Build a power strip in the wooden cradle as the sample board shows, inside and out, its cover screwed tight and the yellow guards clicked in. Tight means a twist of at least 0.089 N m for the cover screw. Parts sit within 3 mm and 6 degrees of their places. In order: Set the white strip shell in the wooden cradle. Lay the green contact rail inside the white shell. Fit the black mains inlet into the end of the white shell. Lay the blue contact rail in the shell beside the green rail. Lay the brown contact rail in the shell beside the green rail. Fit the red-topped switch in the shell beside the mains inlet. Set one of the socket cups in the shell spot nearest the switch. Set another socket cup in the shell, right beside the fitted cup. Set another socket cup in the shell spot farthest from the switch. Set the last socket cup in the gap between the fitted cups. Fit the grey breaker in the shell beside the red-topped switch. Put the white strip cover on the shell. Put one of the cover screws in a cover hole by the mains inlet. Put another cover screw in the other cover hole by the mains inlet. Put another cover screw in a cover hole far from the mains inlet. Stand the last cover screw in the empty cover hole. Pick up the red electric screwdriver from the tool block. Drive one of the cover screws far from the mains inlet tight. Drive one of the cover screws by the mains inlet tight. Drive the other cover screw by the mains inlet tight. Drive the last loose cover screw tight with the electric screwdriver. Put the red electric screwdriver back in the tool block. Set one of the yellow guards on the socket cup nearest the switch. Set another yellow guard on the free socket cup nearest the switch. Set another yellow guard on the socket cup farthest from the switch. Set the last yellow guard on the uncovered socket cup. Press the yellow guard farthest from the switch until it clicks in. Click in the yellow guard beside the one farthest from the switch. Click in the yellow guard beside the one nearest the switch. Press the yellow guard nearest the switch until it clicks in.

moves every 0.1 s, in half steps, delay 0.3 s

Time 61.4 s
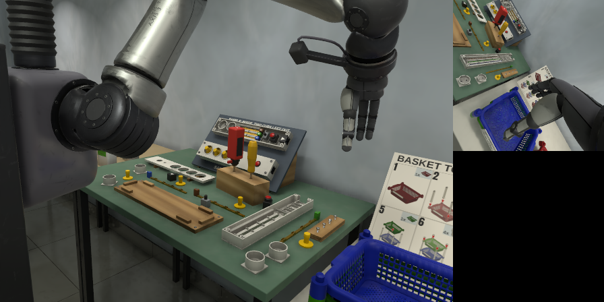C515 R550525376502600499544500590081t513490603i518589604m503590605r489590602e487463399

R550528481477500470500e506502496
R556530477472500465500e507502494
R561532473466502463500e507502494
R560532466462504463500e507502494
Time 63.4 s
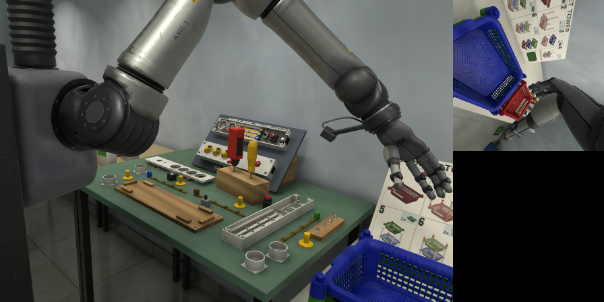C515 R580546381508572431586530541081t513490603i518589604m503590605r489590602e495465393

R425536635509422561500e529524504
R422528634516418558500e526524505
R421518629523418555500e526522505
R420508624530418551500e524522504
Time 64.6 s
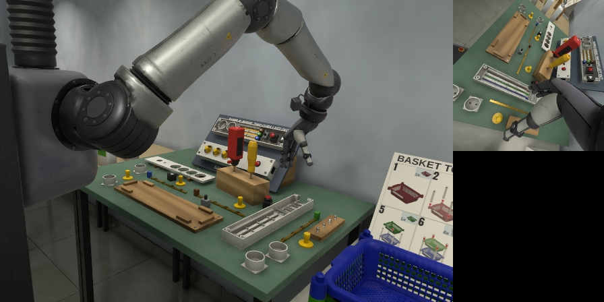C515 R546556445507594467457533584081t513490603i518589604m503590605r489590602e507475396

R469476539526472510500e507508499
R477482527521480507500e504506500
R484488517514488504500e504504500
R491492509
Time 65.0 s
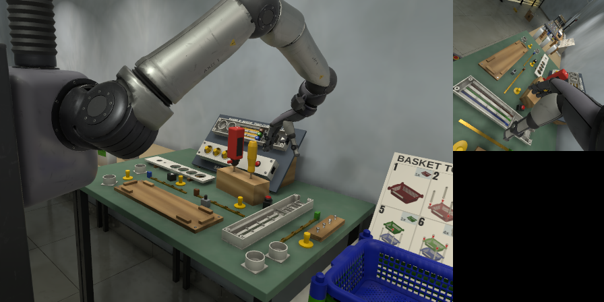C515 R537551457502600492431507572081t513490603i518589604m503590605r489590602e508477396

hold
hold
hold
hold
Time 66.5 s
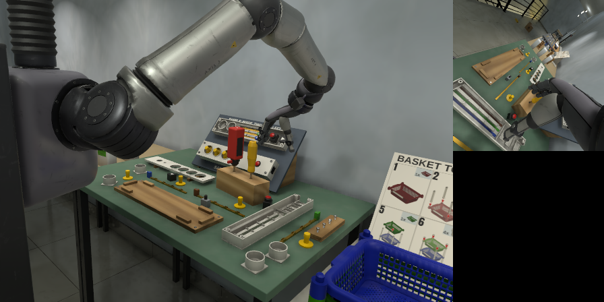C515 R534549461500600500426500567081t513490603i518589604m503590605r489590602e509478396

R498600499t500512503i500492502m500496501r500499500
R498632499t500497499i500501500m500499500
R498652499
R498656499
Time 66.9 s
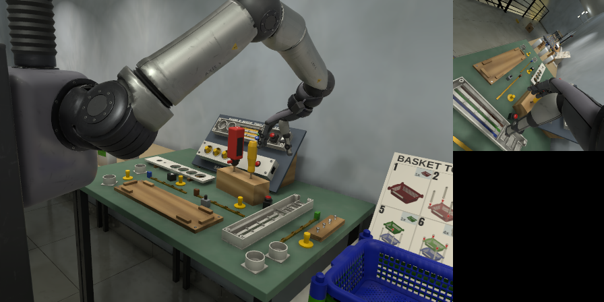C515 R534553461500600500425500566078t513495605i518585606m503587605r490587602e510479396

R496638498
R498610499e522566525
R496568498e511542518
hold
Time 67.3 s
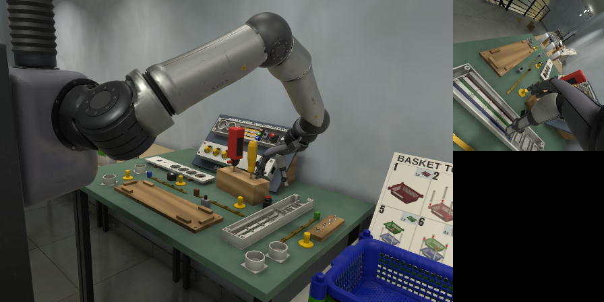C515 R534577461500600500425500566079t513494604i518586605m503586605r490587602e516491401

hold
R498500499
hold
hold
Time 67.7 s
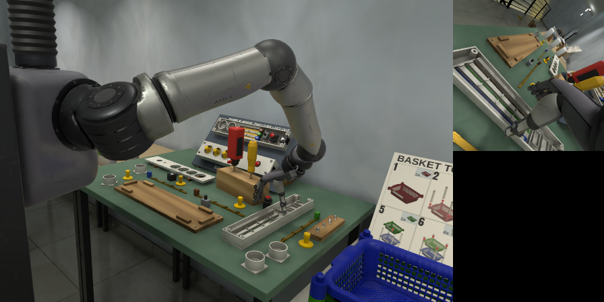C515 R534592461500600500425500566081t513493604i518586605m503586605r490587602e519499404

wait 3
R500518500
R501538503t500506500i500497500m500496500r500496500
R501546503t500507500i500496500m500495500r500495500
R501542503t500506500i500496500m500495500r500495500
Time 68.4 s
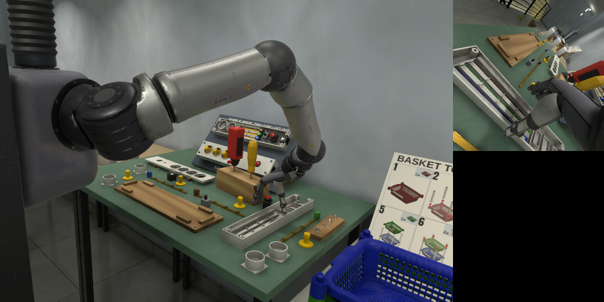C515 R534592461500600500425500566081t513493604i518586605m503586605r490587602e519499404

R498526499t500506500i500496500m500495500r500495500
R498512499t500506500i500496500m500495500r500495500
Rt500506500i500496500m500495500r500495500
Rt500502500i500501500m500499500r500495500
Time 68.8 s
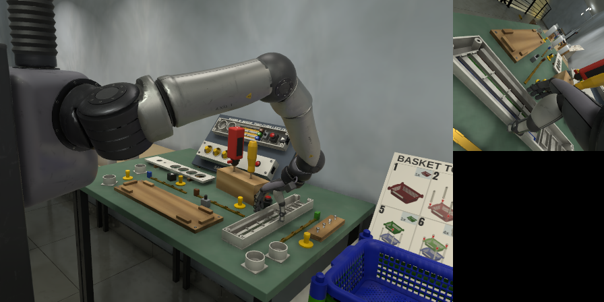C515 R535599461500600500425500566069t513499604i518581605m503581605r490582602e520504406

Rt500515500i500495501m500497500r500498500
Rt501527498i500487501m500494500r500497500
Rt502536495i500482500m500490499r500496500
Rr500495500
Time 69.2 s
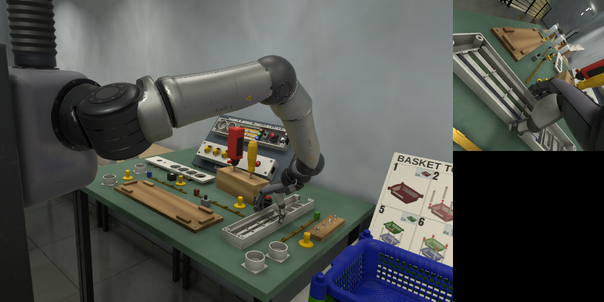C515 R535600461500600500425500566066t513501604i518579605m503579605r490578602e521506406

Ri499481499m500489499r500494500
Rt501534494
hold
Ri500482500
R498486499
R498464499
R490440502502510501500
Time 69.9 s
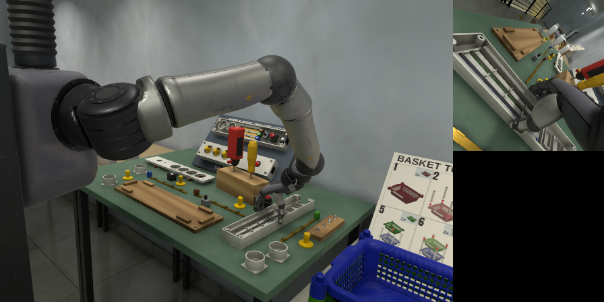C515 R535600461500600500425500566062t513503604i517578605m503578605r489578602e520506406

R478424505502526501500
R462426511502544501500
R449440516502558501500
R441460519504568502500
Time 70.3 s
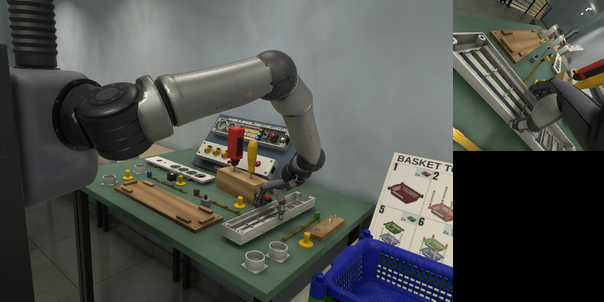C515 R535596461500600500426500567062t513504605i517578605m503578605r489578602e520502405

R438476520504574502500
R436486519504578502500
R436492519504578502500t499534494i500481500
R437496518504578502500
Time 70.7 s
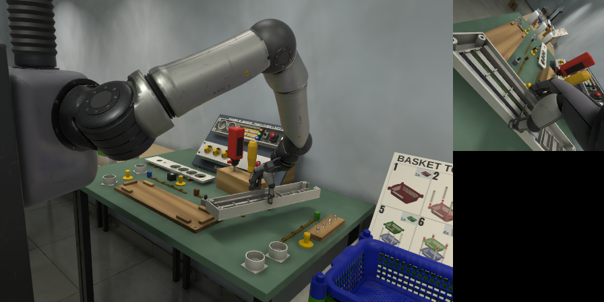C515 R528586464500600501449499586062t513504605i517578605m503578605r489578602e517490398

R437498518504578500500e525532470
R437498518504578500500e530546483
R437496518503578499500e522546510
R436496519503578499500
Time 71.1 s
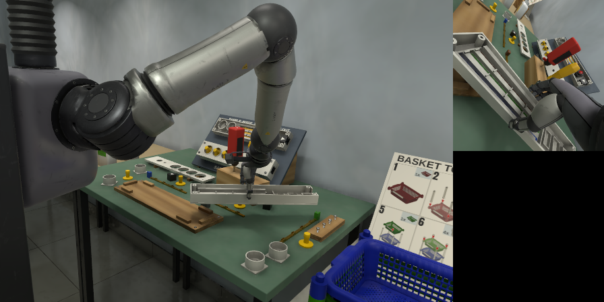C515 R517584467500600504492496600062t513504605i518578605m503578605r489578602e516487393

R432496524503576497500
R419498529503566497500
R399498533503548497500
R381498540503528499500
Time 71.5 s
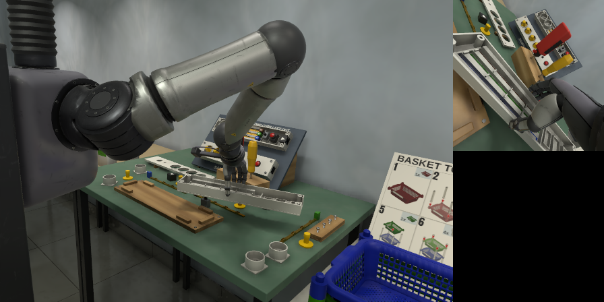C515 R507584470501600505537495593062t512504605i518578605m503578605r489578602e520493393

R367498545501514498500e429506613
R359500548
R356504546
R358510545
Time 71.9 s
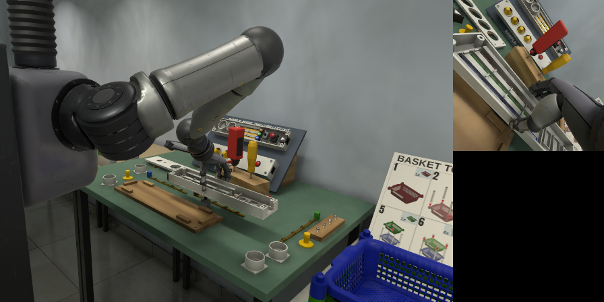C515 R491584476505600506564493577062t512504605i518578605m503578605r489578602e513493412

R366520542
R389530535
R423536524
R457532513
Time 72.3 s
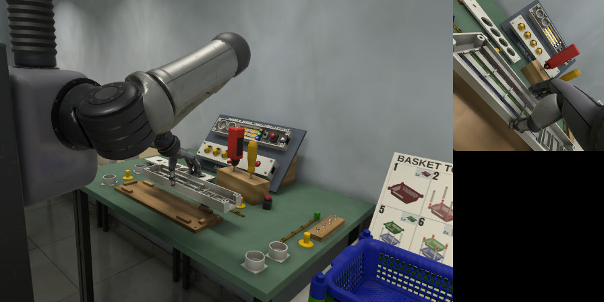C515 R471585483506600506566492575062t512504605i518578605m503578605r489578602e498496429

R480520504
hold
hold
R498498499i499481500m501489499r501494501
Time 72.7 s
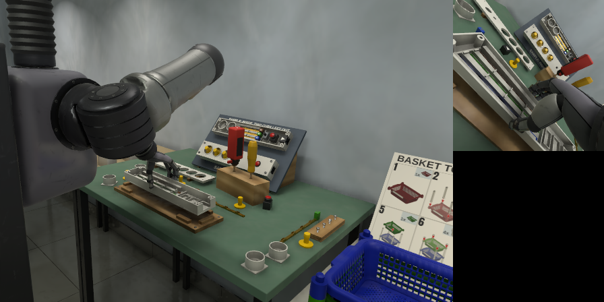C515 R453590489506600505566492575062t512504605i518578605m503578605r489578602e487501439

hold
hold
hold
hold
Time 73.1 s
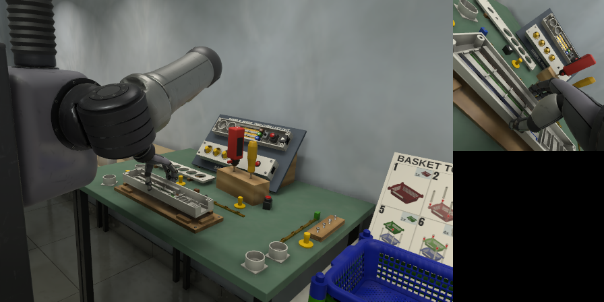C515 R453592489505600506566492575062t512504605i517578605m503578605r489578602e486502440

hold
R500500500
R499506502498500499500
R498510504496500498500
R499512502
R499510502
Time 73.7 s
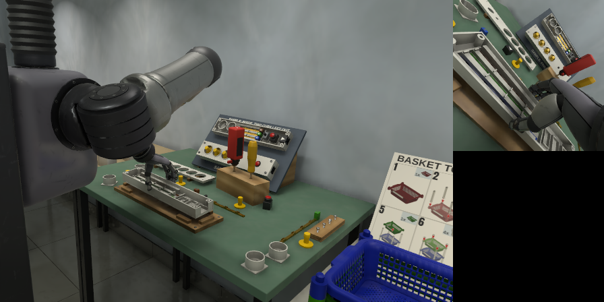C515 R453592489505600506566492575062t512504605i517578605m503578605r489578602e486502440

R498510499
R498508499
hold
R497502497
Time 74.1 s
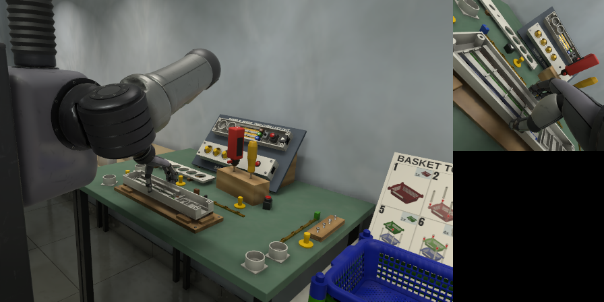C515 R453594490506600504566493575062t512504605i517578605m503578605r489578602e485504440

hold
R495500496
R499502497497500503500
R500504500493500506500
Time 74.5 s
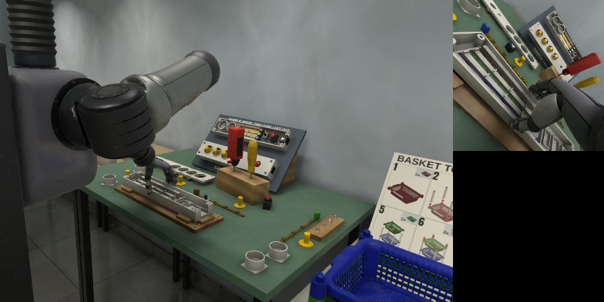C515 R453595490506600504566493575062t512504605i517578605m503578605r489578602e485504441

R503508503492500507500
R503510503492500507500
R501510503493500506500
hold
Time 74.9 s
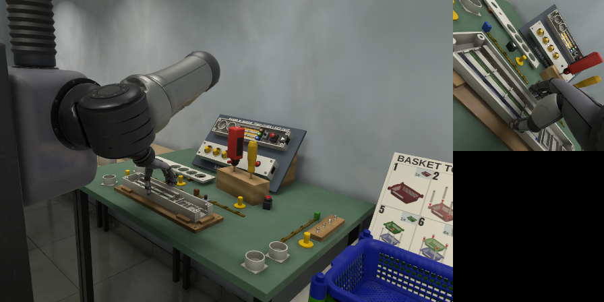C515 R452595489505600502566495575062t512504605i517578605m503578605r489578602e485505441

hold
hold
Rt501527497i500485501m500491500r501496500
Rt500511500i500494500m500497500r500498500
